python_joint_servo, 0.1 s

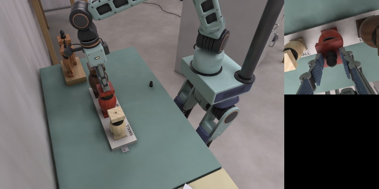R joints -30 31 -44 89 21 75 -17, 516 -6 1095, -11 1 -99, 0 -100 -1, 37. Torso joints 401. Base. Camera 633 652 1673, -28 -65 -70, -92 40 0
arm.servo_j([-0.529, 0.547, -0.770, 1.557, 0.368, 1.311, -0.305])
arm.gripper.move(0.037)
torso.move(0.401)
base.move(0.000, 0.000, 0.000)

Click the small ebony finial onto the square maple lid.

arm.servo_j([-0.530, 0.536, -0.773, 1.544, 0.360, 1.330, -0.300])
